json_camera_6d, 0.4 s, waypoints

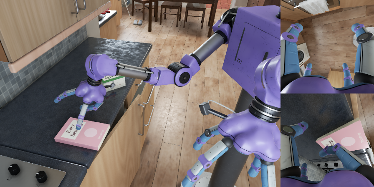R -256 88 994, -34 75 56, -10 57 -82, 167, tips 0 -93 179, -23 0 149, 0 94 179, -139 0 161. L 204 201 517, -27 87 42, -36 -49 79, 195, tips 0 110 179, 110 0 179, 0 -110 179, -110 0 179. Camera 740, 0 -81 -59
{"right": {"position": [-0.256, 0.088, 0.994], "rotation": [0.936, 0.331, 0.119, -0.097, 0.568, -0.817], "gripper": 0.167, "thumb": [0.000, -0.093, 0.179], "index": [-0.023, 0.000, 0.149], "middle": [0.000, 0.094, 0.179], "ring": [-0.139, 0.000, 0.161]}, "left": {"position": [0.204, 0.201, 0.517], "rotation": [-0.891, -0.064, -0.449, -0.363, -0.493, 0.791], "gripper": 0.195, "thumb": [0.000, 0.110, 0.179], "index": [0.110, 0.000, 0.179], "middle": [0.000, -0.110, 0.179], "ring": [-0.110, 0.000, 0.179]}}

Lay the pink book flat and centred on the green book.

{"right": {"position": [-0.264, 0.131, 0.952], "rotation": [0.938, 0.248, 0.242, 0.051, 0.592, -0.804], "gripper": 0.167, "thumb": [0.000, -0.092, 0.179], "index": [-0.026, 0.000, 0.137], "middle": [0.000, 0.094, 0.179], "ring": [-0.141, 0.000, 0.159]}, "left": {"position": [0.204, 0.201, 0.517], "rotation": [-0.891, -0.065, -0.449, -0.362, -0.495, 0.790], "gripper": 0.195, "thumb": [0.000, 0.110, 0.179], "index": [0.110, 0.000, 0.179], "middle": [0.000, -0.110, 0.179], "ring": [-0.110, 0.000, 0.179]}}
